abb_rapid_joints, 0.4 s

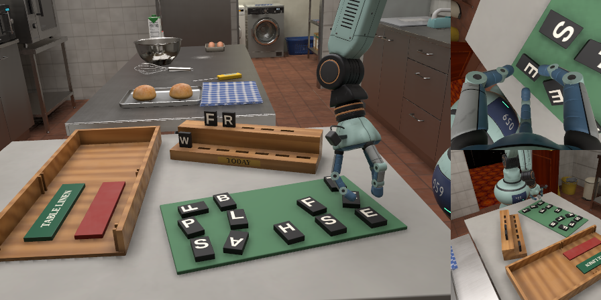R joints 7 26 135 47 37 23, 296 72 65, -15 45 -88, 25 -84 -48, 48, tips 0 -32 146, 27 16 147, -28 16 146. Torso joints 311. Base. Camera 596 841 481, -2 -93 -37, -100 4 -4
MoveAbsJ [6.9,25.7,134.7,47.0,37.1,23.0], vmax, fine, tool0;
g_MoveTo 47.5;
Set_thumb [0.0,-31.6,146.5];
Set_index [27.4,16.2,147.0];
Set_middle [-27.6,15.8,146.1];
Set_torso [310.7];
Set_base [0.0,0.0,0.0];

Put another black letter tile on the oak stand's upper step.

MoveAbsJ [6.6,27.3,135.1,49.9,36.4,19.9], vmax, fine, tool0;
g_MoveTo 48.0;
Set_thumb [0.0,-31.0,146.5];
Set_index [27.5,15.7,146.3];
Set_middle [-27.6,15.9,146.0];
Set_base [0.0,-0.2,0.0];
